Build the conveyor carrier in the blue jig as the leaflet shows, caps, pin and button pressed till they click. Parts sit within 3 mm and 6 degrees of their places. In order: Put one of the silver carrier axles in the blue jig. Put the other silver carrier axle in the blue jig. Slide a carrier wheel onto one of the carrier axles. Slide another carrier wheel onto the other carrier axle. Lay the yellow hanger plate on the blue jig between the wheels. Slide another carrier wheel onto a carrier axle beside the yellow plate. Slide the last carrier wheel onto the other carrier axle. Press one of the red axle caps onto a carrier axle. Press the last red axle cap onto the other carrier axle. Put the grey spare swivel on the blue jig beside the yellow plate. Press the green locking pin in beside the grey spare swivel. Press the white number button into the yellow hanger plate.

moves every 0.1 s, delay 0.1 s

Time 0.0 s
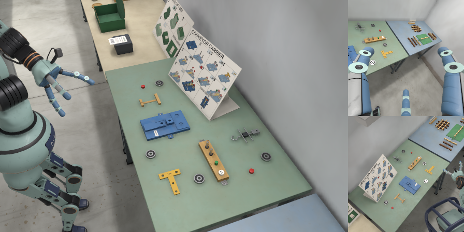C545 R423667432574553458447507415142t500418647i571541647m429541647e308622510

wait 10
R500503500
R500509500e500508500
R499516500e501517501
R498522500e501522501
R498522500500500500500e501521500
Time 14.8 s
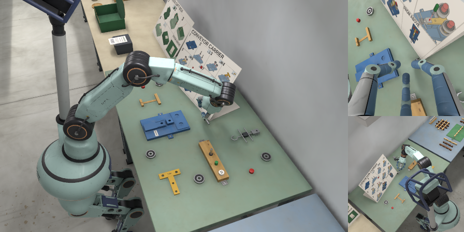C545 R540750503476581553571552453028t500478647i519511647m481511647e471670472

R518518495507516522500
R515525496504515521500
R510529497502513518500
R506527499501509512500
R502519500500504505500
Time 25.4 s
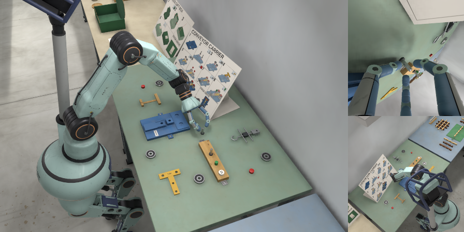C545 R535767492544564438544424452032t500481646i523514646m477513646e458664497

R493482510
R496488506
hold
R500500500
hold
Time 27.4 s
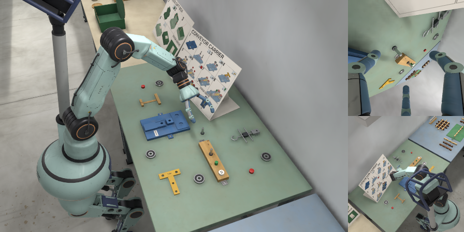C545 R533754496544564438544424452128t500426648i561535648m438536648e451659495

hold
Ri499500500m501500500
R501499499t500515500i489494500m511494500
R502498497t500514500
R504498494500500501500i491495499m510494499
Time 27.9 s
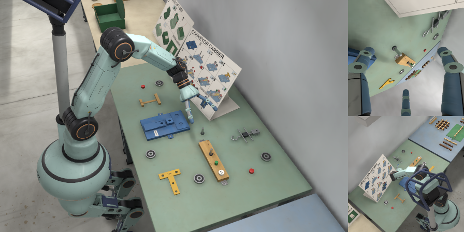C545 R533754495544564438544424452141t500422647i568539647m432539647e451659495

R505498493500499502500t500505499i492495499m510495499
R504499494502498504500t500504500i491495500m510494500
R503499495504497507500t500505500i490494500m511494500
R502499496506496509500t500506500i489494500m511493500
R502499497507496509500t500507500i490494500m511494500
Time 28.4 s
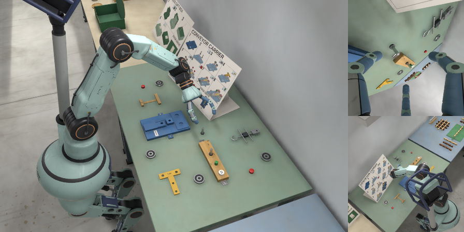C545 R535753493542569441550428451106t500436647i552530647m449529646e451658492

R502499497507496509500t500508500i490494500m511494500
R502500497508496510500t500508500i490494500m511494500
R502500497509496510500t500509500i490494500m510494500
R502499497509496510500t500509500i490494500m510494500
R502499498508495509500t500510500i489494500m510494500
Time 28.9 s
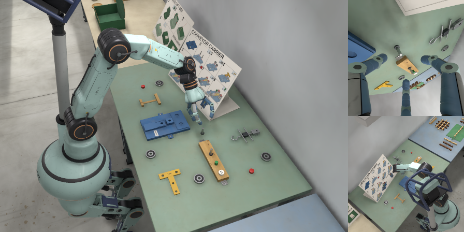C545 R536753491532583455565446447074t500448647i537521647m465520646e450656487

R502500498509495509500t500512500i489494500m510494500
R502501497509496509500t500512500i489494500m510494500
R502501497509496509500t500512500i491495500m504498500
R502501497509495509500t500513500i495497500m504498500
R502501497510495509500t500512500i497498500
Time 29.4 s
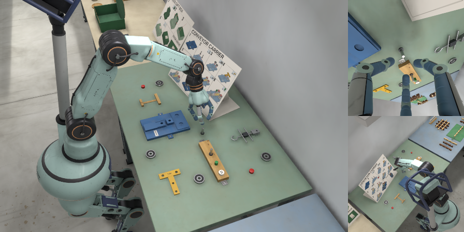C545 R537753490520594471578467446041t500465647i522513647m478512646e451656484

R502501497510495508500t500503499i494496498m506496498
R502501498510495507500t500511495i483490492m517490492
R501502498509494507500t500505498i495497497m505497498
R502502498508494507500t500512496i490494494m510494495
R502503498508495506500t500498503i509506505m491505505
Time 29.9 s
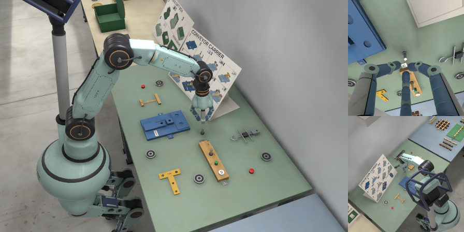C545 R537754490508599490586488451012t500480644i510505642m490506642e455657481

R501504498507495505500t500496503
R500506498504496503500
R501507499502498502500
R500507500i502501500
R500505500
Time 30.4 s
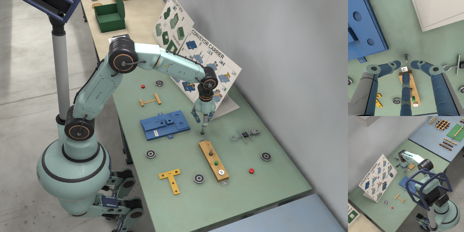C545 R538757489500600500590500457026t500478647i518511647m482510647e459660479

hold
R500501500
hold
hold
R500507499t500504500i497498500m503498500
R500514499t500507497i492495496m509495496
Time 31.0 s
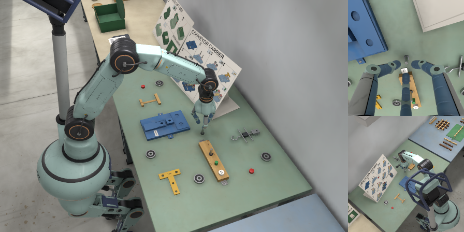C545 R538758489500600500590500457027t500478647i519511647m481511647e459660479

R500517499t500503500i497498500m503499500
R500516500t500507497i491494496m510494495
R500514500t500498501i503501501m498501501
R500510500t500499501i502501501
R500505500t500497502
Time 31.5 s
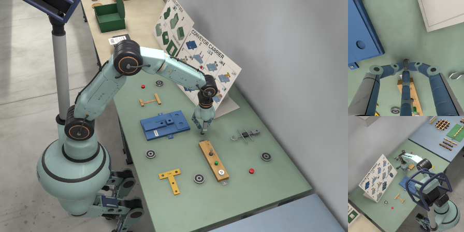C545 R538767489500600500590500457013t500484645i513507645m489507644e462663479

hold
hold
Rt500505500i497498501m503498501
hold
Rt500505500i496498500m504498500
Rt500505500i495497500m505497500
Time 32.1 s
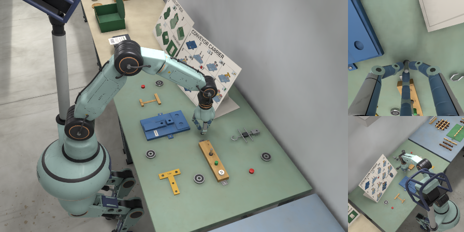C545 R538767489500600500590500457013t500486647i513507647m487507647e463663479

Rt500505500i495497500m505497500
Rt500505500i495497500
Rt500503498i496498497m504498497
Rt500507495i490495493m510494493
Rt500511493i485492489m515491489
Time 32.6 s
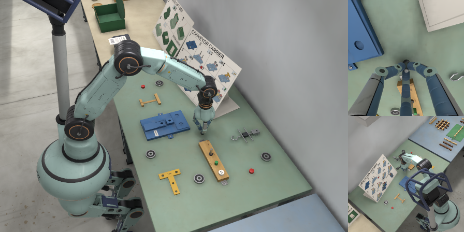C545 R538767489500600500590500457006t500490647i510506647m490506647e463663479

Ri485491490
hold
Rm515493491
R500499500i486492491
R500492500
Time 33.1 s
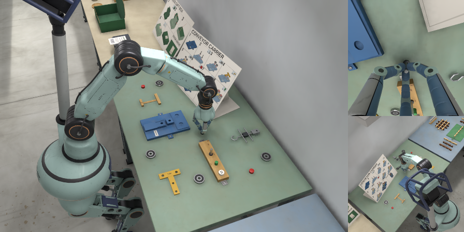C545 R538767489500600500590500457004t500490646i509505646m491505646e463663479

R499484501500499498500
R495471504500494493500
R489461508500487487500
R479463515500482484500
R471469523500479485500
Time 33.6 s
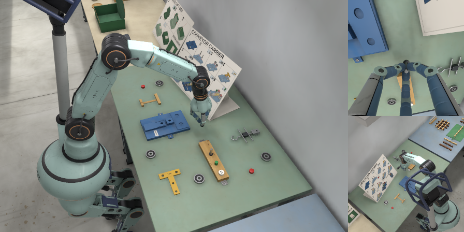C545 R535754492514599501594487470004t500490646i509505646m491505646e452656479

R465482528499476491500
R462493531498474498500
R462502532497475506500
R465510531495477512500
R473522525494480515500
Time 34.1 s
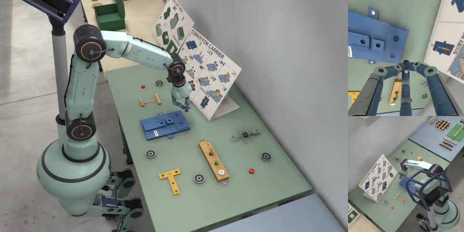C545 R515748507518598506597481514004t500490646i509505646m491505646e431647477

R481530518494484516500
R489528510496491511500
R497519504499497504500
R498509500
R500502500
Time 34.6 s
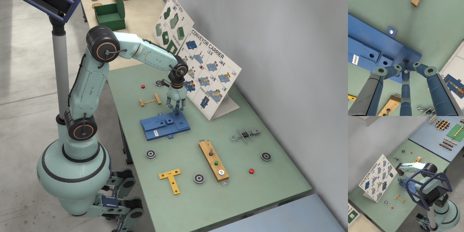C545 R507760514500600500594500534004t500490646i509505646m491505646e441651483

hold
hold
R500503499
R500506499
R500507499499500500500
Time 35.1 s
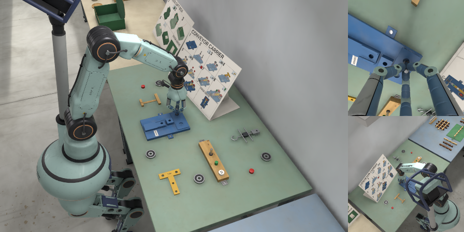C545 R507761514500600500594500534004t500490646i509505646m491505646e441651483

R500506500
R500505500
R499504500
hold
hold
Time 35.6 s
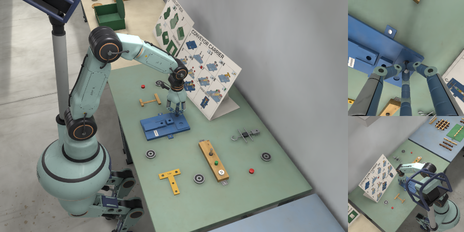C545 R507764513500600499594500534004t500490646i509505646m491505646e443652484

R500501500t500508496i490494494m512495494
Rt500503499i496498498m504498498
R500501500t500499500i501501500m499500500
Rt500497500i503501500m497502500
Rt500495500i504502500m496502500
R500500500t500488500i509505500m491506500
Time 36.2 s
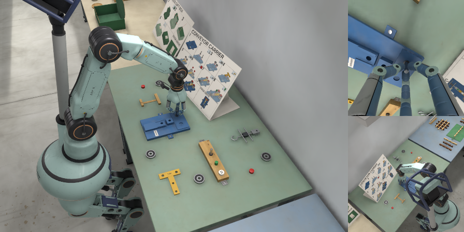C545 R507764513500600499594500534009t500488646i512506646m489506646e443652484

R500495500t500490500i507505500
R501488499t500494500i505503500m495504500
R505481492502500497500
R510477483503500494500
R516479471503500487500
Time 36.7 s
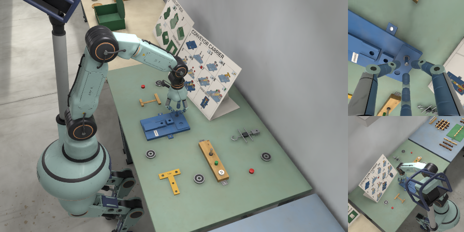C545 R509758511503600502594496534028t500478646i519511646m481511646e440650482

R521484462503500480500
R523489458501500479500
R524492458499501481500
R526496458496501486500
R527499457494501493500
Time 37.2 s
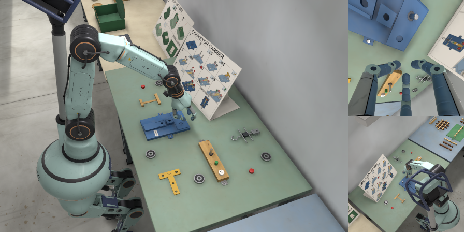C545 R522751491535594504588466533028t500478646i519511646m481511646e428646475

R528501456493501502500
R528503456493502509500
R529505457497501516500
R529505457500501521500
R528506459503500521500
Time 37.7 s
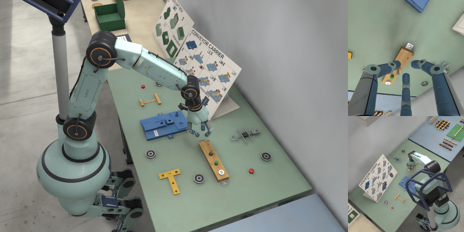C545 R536752467521598496592482535028t500478646i519511646m481511646e443651474

R524508464504500517500
R515510476503500510500
R506510490
R501506498
hold
